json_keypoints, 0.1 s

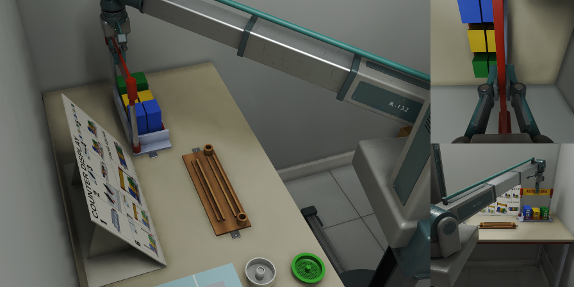R 488 824 1109, 0 0 -100, -22 98 0, 7. Base. Camera -703 764 1963, 69 -13 -71, -15 -99 4
{"arm": {"points": [488.4, 824.1, 1229.2, 491.2, 810.5, 1109.2, 485.3, 836.8, 1109.1]}, "base": [0.0, 0.0, 0.000]}

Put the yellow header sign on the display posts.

{"arm": {"points": [490.0, 825.2, 1228.6, 491.8, 814.8, 1108.6, 487.8, 834.4, 1108.5]}, "base": [-0.1, 0.0, 0.000]}
